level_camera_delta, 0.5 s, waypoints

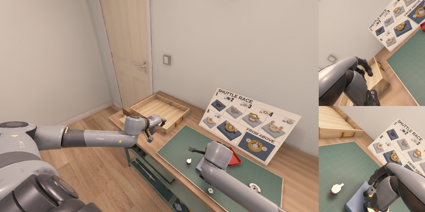R 237 565 342, -1 100 0, 50 1 86, 31, tips 17 23 123, 26 70 125, 6 70 125, -13 40 67. L -10 514 503, 12 94 33, -64 32 -69, 20, tips 17 -21 108, 26 -72 109, 6 -44 75, -13 -40 66. Camera 1440, 0 57 82, 100 0 0

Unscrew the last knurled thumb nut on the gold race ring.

R502500501499545499483t500510501i499492500m500492500r500500500 L500500500500500500501t500500500i500500500m500500500r500500500
